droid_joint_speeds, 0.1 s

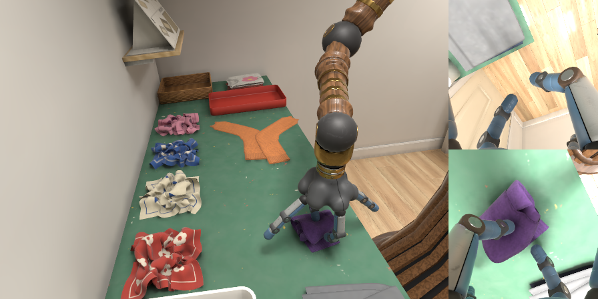R joints 9 40 -87 78 39 -85 -28, 537 115 50, 1 -5 -100, -16 99 -6, 44, tips 0 -32 179, 146 0 158, 0 32 179, -146 0 157. L joints 102 58 -94 111 59 -98 27, 462 598 269, 0 0 -100, -95 -32 0, 35, tips 0 28 179, 146 0 157, 0 -27 178, -143 0 160. Torso joints 559. Base. Camera 768 649 644, -1 -85 -52, -99 7 -10

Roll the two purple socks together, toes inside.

[0.46, -0.17, -0.01, 0.20, 0.18, 0.36, -0.36, 0.77, 0.000, 0.000, 0.000, 0.000, 0.000, 0.000, 0.000, 0.000, 0.000, 0.000, 0.000, 0.000, 0.00, 0.00, 0.01, 0.00, 0.01, 0.00, 0.00, 0.82, 0.000, 0.000, 0.000, 0.000, 0.000, 0.000, 0.000, 0.000, 0.000, 0.000, 0.000, 0.000, -0.004, 0.000, 0.000, 0.00]
